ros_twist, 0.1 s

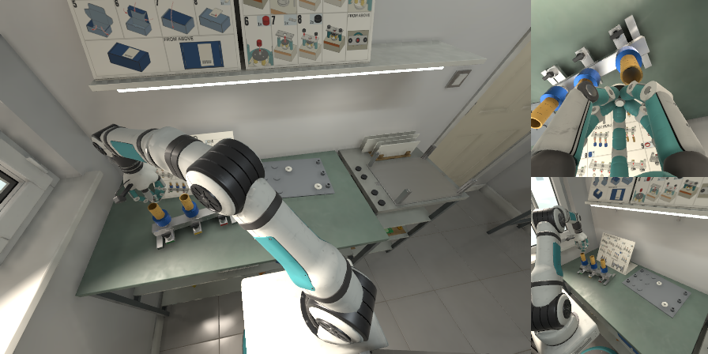R 492 501 242, 0 0 -100, 95 32 0, 11, tips 0 -14 146, 14 -5 145, 8 12 145, -8 10 146, -12 -5 145. Base. Camera 19 177 816, 65 -12 -75, -18 -98 0

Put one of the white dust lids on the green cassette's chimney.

twist: {linear: {x: -0.032, y: 0.065, z: -0.001}, angular: {x: 0.03, y: 0.00, z: 0.10}}
gripper: {position: 0.009}
thumb: {thumb_x: 0.000, thumb_y: 0.000, thumb_z: 0.000}
index: {index_x: 0.000, index_y: 0.000, index_z: 0.000}
middle: {middle_x: 0.000, middle_y: 0.000, middle_z: 0.000}
ring: {ring_x: 0.000, ring_y: 0.000, ring_z: 0.000}
little: {little_x: 0.000, little_y: 0.000, little_z: 0.000}
cmd_vel: {linear: {x: 0.000, y: 0.000}, angular: {z: 0.00}}
